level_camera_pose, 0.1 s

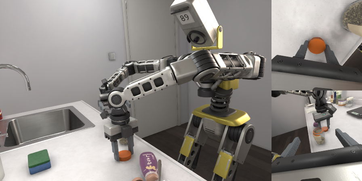R -106 238 801, 36 21 -91, -93 0 -37, 110. L -69 350 594, 0 100 0, 81 0 59, 50. Camera 366, -2 20 98, 100 8 0
R474559450536521409407500463110 L483587399500600500581500559050

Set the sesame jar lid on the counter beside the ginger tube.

R473559450 L483588399500600500581500559040
